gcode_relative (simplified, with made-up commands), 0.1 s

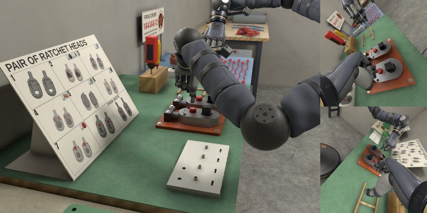R 498 -221 154, 0 0 -100, 4 100 0, 68, tips 15 5 124, 21 88 126, 4 88 125, -12 88 122, -27 91 109. L 535 65 86, 0 0 -100, -17 99 0, 0, tips 21 -44 80, 17 -48 125, 6 -43 75, -10 -40 67, -22 -39 60. Base. Camera 366 967 422, 27 -89 -37, -96 -29 0

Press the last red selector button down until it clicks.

T1 G91 G1 X0.0 Y0.0 Z0.0 A0.0 B0.0 C0.0 S67.9
T2 G91 G1 X-4.3 Y17.0 Z4.2
